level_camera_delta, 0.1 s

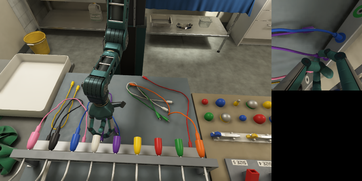R -121 619 247, -2 84 -53, -4 -54 -84, 21, tips 0 30 107, 11 7 149, -12 7 149. Base. Camera 1526, 2 79 61, 100 -3 0

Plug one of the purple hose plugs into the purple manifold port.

R500500493501500500497t500500500i479488485m521488485 B500500500
